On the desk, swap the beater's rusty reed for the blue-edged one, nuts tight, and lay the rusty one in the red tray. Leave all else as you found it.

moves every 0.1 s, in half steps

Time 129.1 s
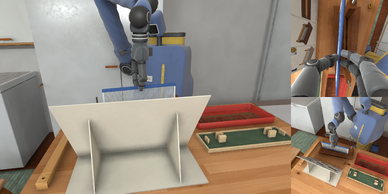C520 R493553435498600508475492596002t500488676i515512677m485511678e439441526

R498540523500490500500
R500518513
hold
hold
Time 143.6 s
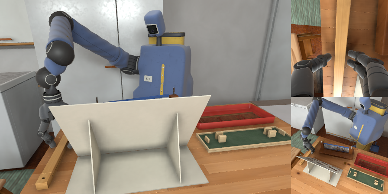C520 R414600403500600500599500513048t500464677i515534678m485534678e390485508

hold
Rt500505500i500495500m500495500
Rt500505500i500495500m500495500
Rt500505500i500495500m500495500
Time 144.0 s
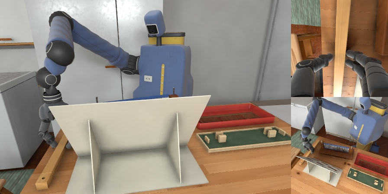C520 R414600403500600500599500513036t500470677i515529678m485529678e390485508

Rt500505500i500495500m500495500
Rt500505500i500495500m500494500
Rt500501500i500499500m500499500
Rt500510496i500492497m500492497
Rt500520492i500485494m500485494
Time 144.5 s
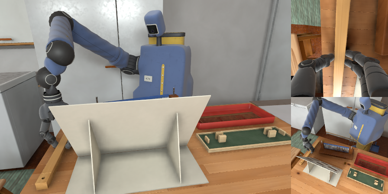C520 R414600403500600500599500513029t500474677i515525678m485525679e390485508

Rt500527488i500479492m500479492
hold
Rm500479493
Ri500479493
hold
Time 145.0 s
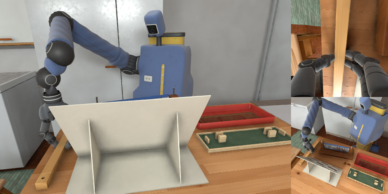C520 R414600403500600500599500513026t500476676i515524678m485524678e390485508

hold
R501484502
R501464502
R504436502
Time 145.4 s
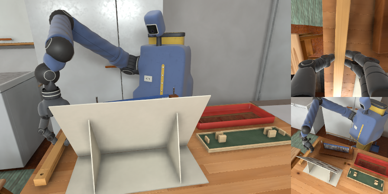C520 R414594403500600500599500513026t500476676i515524678m485524678e391483509

R504412502e529458513
R503398500e537450513
R503392500e541450512
R503390500e546452509
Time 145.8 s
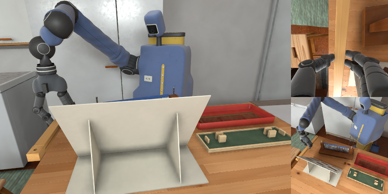C520 R414575403500600499599500513026t500476676i515524678m485524678e397473513

R503392500e552454506
R502390499e559454503
R503388500e575446503
R503388500e589442504
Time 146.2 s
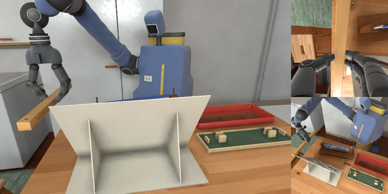C520 R414547403500600500599500513026t500476676i515524678m485524678e409461516

R507392502e591450500
R522406508500492500500e583456504
R540428517500480500500e573458513
R565460532501460502500
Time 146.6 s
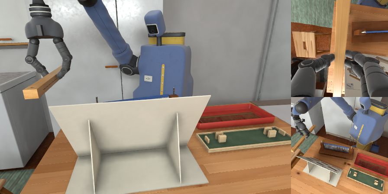C520 R420529406500600500597500524026t500476676i515524678m485524678e425450520

R591488544501438502500
R599508548500424500500
R598518546502416499500e492482535
R594534544502410499500e482494522
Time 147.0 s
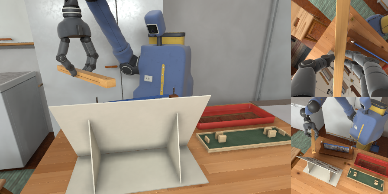C520 R438530415499600500573501569026t500476676i515524678m485524678e427443530

R591550541502406499500e469508510
R590554543500408497500e468512503
R590554543502414496500e472514497
R588550541500422497500e477516491
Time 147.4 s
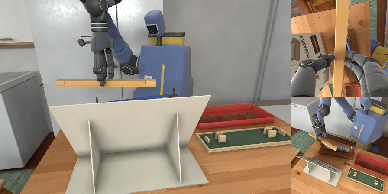C520 R460543425500600500503500600026t500476676i515524678m485524678e421444532

R582548539502432499500e488510492
R564540530502452499500e496504493
R546528521500472497500e498504494
R525514511500488497500
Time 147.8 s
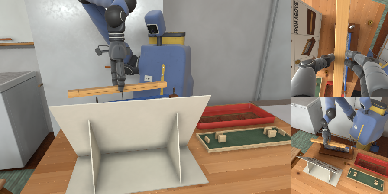C520 R472550431500600500472500596026t500476676i515524678m485524678e420445530

hold
hold
hold
R503500500500500500500
hold
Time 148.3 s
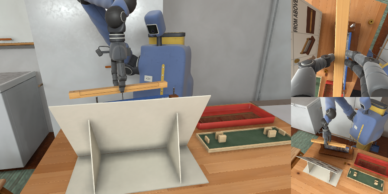C520 R473551431500600500471500596026t500476676i515524678m485524678e420446530

hold
R516500516
R531502529
R547504544
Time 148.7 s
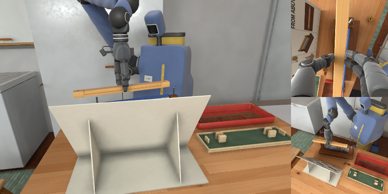C520 R476551434500600500471500596026t500476676i515524678m485524678e419445531

R557508554
R554512549500498500500
R543516540e503498503
R529516525
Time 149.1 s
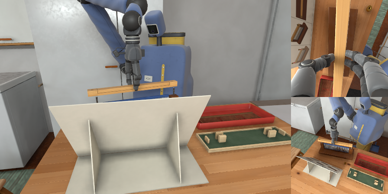C520 R486553445500600500470500595026t500476676i515524678m485524678e418445532

R517512514
R510512510
R508512506
R507514505
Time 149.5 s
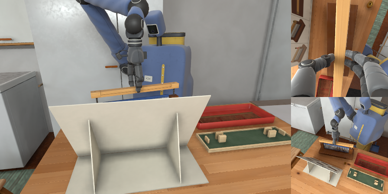C520 R489556447500600500470500595026t500476676i515524678m485524678e418446531

R505514503
R504514502
hold
Rt500525490m500478491
hold
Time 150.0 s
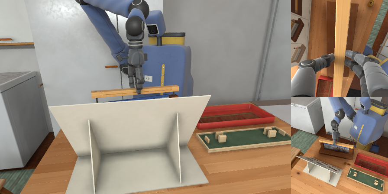C520 R489558447500600500470500595026t500476676i515524678m485524678e417446530

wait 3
R501500502
hold
R501500504
R501500504502502499500
R501500502
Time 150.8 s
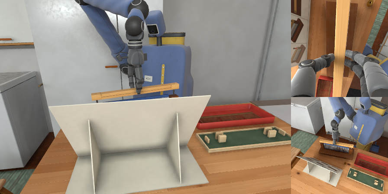C520 R489558447500600500471500596026t500476676i515524678m485524678e417447530

R503500500500500497500
R503500500500500497500
R501500502500500497500
R501500502500500497500
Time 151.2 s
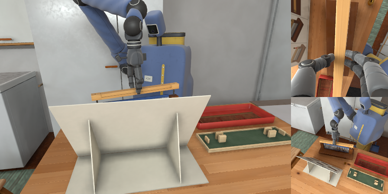C520 R489558447503600501470500596026t500476676i515524678m485524678e415447530

hold
R501500502502500499500
R503500500500500497500
hold
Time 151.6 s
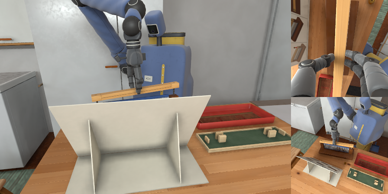C520 R489558447504600501471500596026t500476676i515524678m485524678e413448530

hold
hold
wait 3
R503500500501500502500
R504500502500500503500
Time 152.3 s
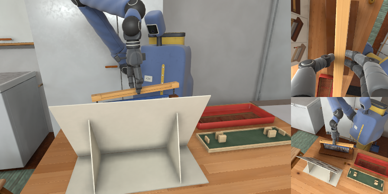C520 R489558447504600501471500596026t500476676i515524678m485524678e414448530

R504500502498500504500
R504500502498500504500
R504500502498500504500
hold
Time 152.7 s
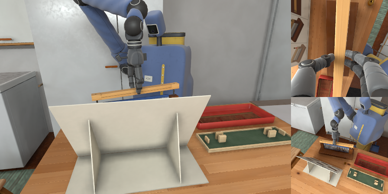C520 R489558447501600500470500596026t500476676i515524678m485524678e416447530

R503500500500500503500
hold
R504500502
hold
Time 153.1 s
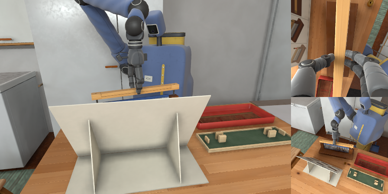C520 R489558447500600500470500596026t500476676i515524678m485524678e417447530

hold
hold
R503512500
R501522502
R501524502
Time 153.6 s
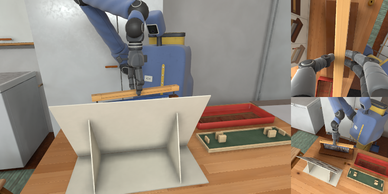C520 R489561447500600500470500596026t500476676i515524678m485524678e416448529

R504518502
R504516502
R503514500
R501514502
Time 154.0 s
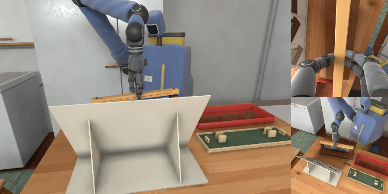C520 R489564447500600500471500596026t500476676i515524678m485524678e415449527

R501512502
hold
R504502502
hold
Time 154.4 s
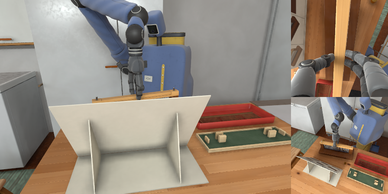C520 R489566447500600500471500596026t500476676i515524678m485524678e415450526

hold
Rt500519493i500484495m500484495
Rt500507498i500494498m500494498
Rt500499500i500501500m500501500
Rt500498500i500502500m500502500
Rt500497500i500503500m500503500
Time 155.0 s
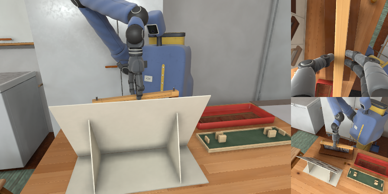C520 R489566447500600500470500596030t500473677i515526678m485526678e415450526

Rt500497500i500504500m500504500
Rt500491500i500508500m500508500
hold
Rt500495500
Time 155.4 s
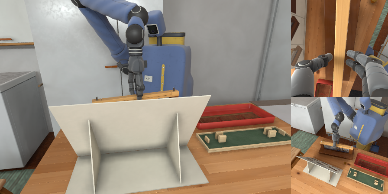C520 R489566447500600500470500596044t500466677i515532678m485532678e415450526

Rt500498500
hold
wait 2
R503482500t500501500i500499500m500499500e510486512
R498460501t500508499i500494499m500494499
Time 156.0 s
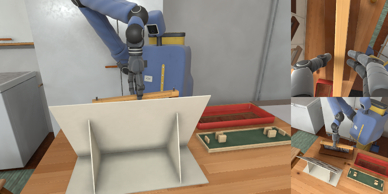C520 R489564447500600500470500596048t500464677i515534678m485534678e416449527

R481442508498506501500t500503500i500496500m500496500
R457438514500514500500t500507499i500494499m500494499
R430454519500520500500t500516495i500487497m500487497
R413480523501524502500t500500501i500500501m500500501e452496552
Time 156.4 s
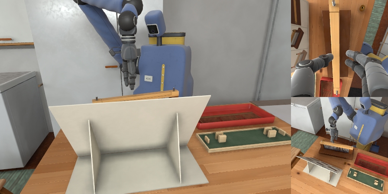C520 R479552450500600499479501598031t500473675i515527677m485527677e411445538

R405494526501528502500t500495501i500503501m500503501e447502552
R405498526501530502500e445508550
R406502528501532502500t500496501e447510549
R406506528500532503500
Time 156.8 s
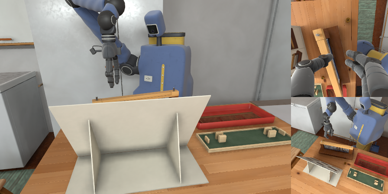C520 R458552455501600500502500600038t500469676i515529678m485529678e398447549

R412522526500534503500
R423544522501534502500
R434566518501532502500e451534512
R442580517501532502500
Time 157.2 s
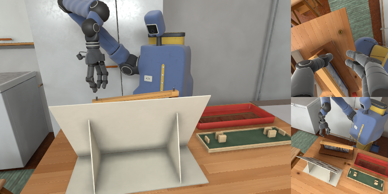C520 R439561460501600500527500596039t500469677i515530678m485529678e384454555

R447582518500530503500
R449582516500528503500
R452580517500526503500e457542502
R456574516501522502500e461538503
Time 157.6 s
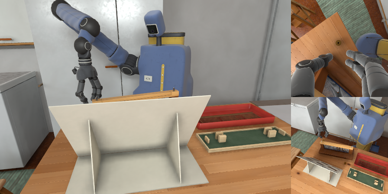C520 R427579463500600500548500588039t500469677i515530678m485530678e373465555

R468556511500514500500e468532505
R476542509498510501500
R489520506
hold
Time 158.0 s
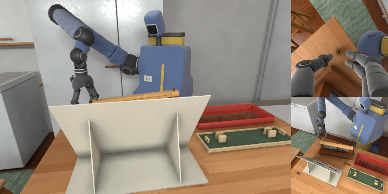C520 R421588465500600500555500583039t500469677i515530678m485530678e368470555

R503500500
hold
hold
hold
hold
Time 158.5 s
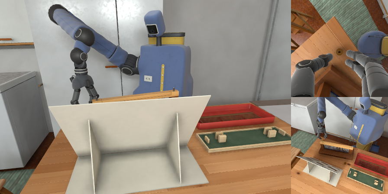C520 R421588465500600500555500583039t500469677i515530678m485530678e368470555

R503518500t500503499i500498499m500498499e482524491
R500536500t500507498i500495499m500495499e469548481
R499548498t500503499i500498499m500498499e472546482
R499546498t500506498i500495499m500495499e484530484
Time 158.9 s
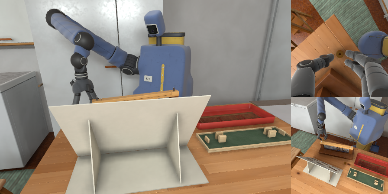C520 R420595465500600500555500583031t500473675i515527677m485526677e364477552

R503536500500500500500t500497501i500502501m500502501
R504526502i500502501m500502501
R501514502
hold
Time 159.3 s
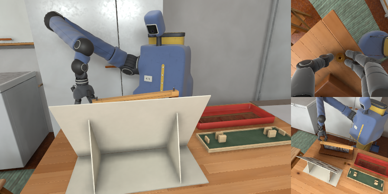C520 R420601465500600500555500583034t500471676i515528678m485527678e363480550

R503500500
hold
hold
hold
hold
R503504500
R503506500
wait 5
R504500502t500504500i500495500m500496500
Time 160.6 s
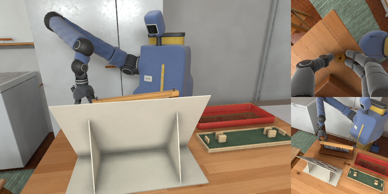C520 R420601464500600500555500583035t500471676i515528678m485528678e362481550

R504496502
R504496502t500504500m500495500
Rt500504500i500495500m500495500
Rt500504500i500495500m500496500
